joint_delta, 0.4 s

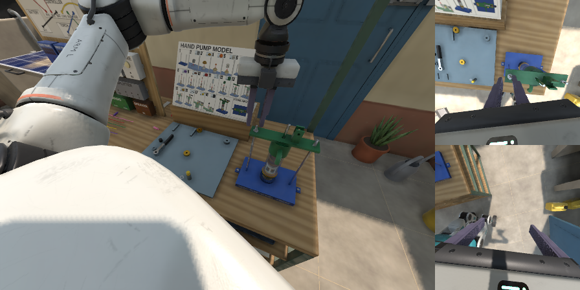R joints 147 73 -113 109 -64 115 -142, 337 -382 367, 0 0 -100, 0 -100 0, 128. L joints 119 45 -107 96 110 -93 84, 471 237 274, 0 0 -100, 59 -80 0, 26. Torso joints 360. Base. Head 45 46. Camera 128 56 551, 50 49 -71, 70 -71 0

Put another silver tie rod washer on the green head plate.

R500500500500500500500500 L519625516609482460364500 B500500500
